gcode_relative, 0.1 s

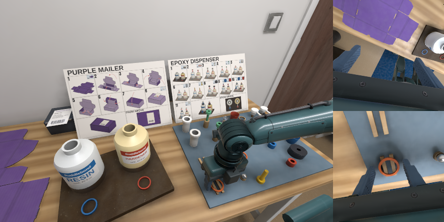R 291 -256 31, 0 -1 -100, -4 -100 1, 57. L 412 442 423, 0 0 -100, 16 -99 0, 110. Base. Head -19 36. Camera 112 -28 489, 76 -26 -59, -32 -95 0

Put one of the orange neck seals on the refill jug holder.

T1 G91 G1 X0.0 Y0.0 Z0.0 A0.0 B0.0 C0.0 S22.2
